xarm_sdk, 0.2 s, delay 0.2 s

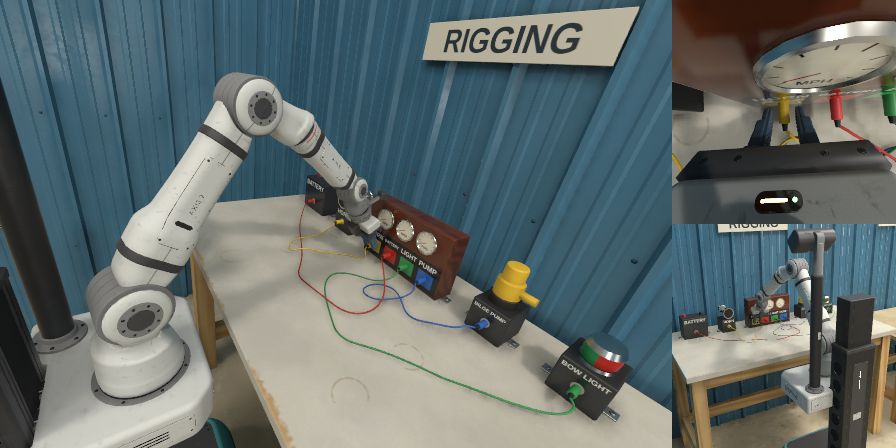R 700 94 49, 51 1 -86, 1 -100 -1, 30. Base. Camera 81 -526 497, 55 72 -42, 82 -55 13
arm.set_servo_cartesian([699.9, 94.3, 49.4, -179.5, -30.4, 0.4])
arm.set_gripper_position(229)
base.move(0.0, 0.0, 0.0)

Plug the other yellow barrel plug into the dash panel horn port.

arm.set_servo_cartesian([685.9, 94.3, 70.3, -179.5, -30.4, 0.4])
